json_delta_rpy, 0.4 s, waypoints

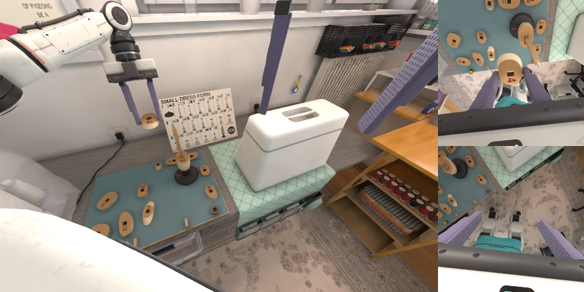R 370 -35 516, 0 0 -100, 0 -100 0, 128. L 445 386 358, -28 -25 -93, 67 -75 0, 54. Base. Camera 146 29 632, 67 25 -70, 35 -94 0

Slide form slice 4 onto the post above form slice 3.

{"right": {"position": {"x": 0.2, "y": -0.2, "z": -0.1}}, "left": {"position": {"x": 31.2, "y": -60.0, "z": -8.0}, "grip": 0.38}}
